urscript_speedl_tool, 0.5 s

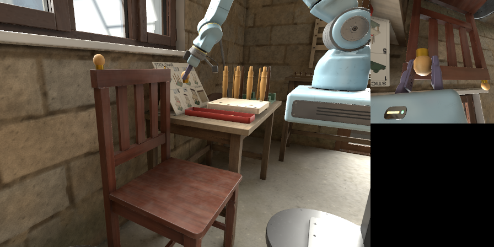R 0 44 920, -47 87 11, -4 11 -99, 32. Camera 892, 0 25 97, 100 -1 0

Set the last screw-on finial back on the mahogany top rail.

speedl(in_tool([-0.043, -0.028, -0.061, -0.12, -0.03, -0.04]), a=5)
rq_move(253)
